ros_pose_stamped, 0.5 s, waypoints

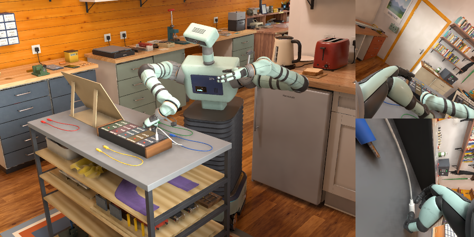R 573 -178 3, -47 -38 -79, 65 -76 -3, 13, tips 13 21 90, 14 56 90, 5 37 61. L 516 188 301, -3 -98 -17, -99 0 13, 81, tips 13 10 103, 18 -89 104, 3 -89 105. Base. Camera 2206 635 748, -87 -35 -35, -36 93 -4
right_pose: {position: {x: 0.5735, y: -0.1784, z: 0.0033}, orientation: {x: 0.886, y: 0.334, z: -0.305, w: 0.099}}
right_gripper: {position: 0.0131}
right_thumb: {thumb_x: 0.0134, thumb_y: 0.0209, thumb_z: 0.0898}
right_index: {index_x: 0.0145, index_y: 0.0564, index_z: 0.0902}
right_middle: {middle_x: 0.0053, middle_y: 0.0366, middle_z: 0.0614}
left_pose: {position: {x: 0.5156, y: 0.1883, z: 0.3006}, orientation: {x: 0.569, y: -0.513, z: 0.417, w: 0.489}}
left_gripper: {position: 0.0806}
left_thumb: {thumb_x: 0.0127, thumb_y: 0.0103, thumb_z: 0.1033}
left_index: {index_x: 0.0178, index_y: -0.0890, index_z: 0.1043}
left_middle: {middle_x: 0.0034, middle_y: -0.0895, middle_z: 0.1053}
base: {forward: 0.0000, left: 0.0000, turn_left: 0.000}

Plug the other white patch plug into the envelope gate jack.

right_pose: {position: {x: 0.5758, y: -0.1808, z: 0.0001}, orientation: {x: 0.899, y: 0.302, z: -0.299, w: 0.110}}
right_gripper: {position: 0.0106}
right_thumb: {thumb_x: 0.0139, thumb_y: 0.0227, thumb_z: 0.0896}
right_index: {index_x: 0.0147, index_y: 0.0536, index_z: 0.0902}
right_middle: {middle_x: 0.0043, middle_y: 0.0366, middle_z: 0.0625}
left_pose: {position: {x: 0.5153, y: 0.1881, z: 0.3007}, orientation: {x: 0.569, y: -0.513, z: 0.417, w: 0.489}}
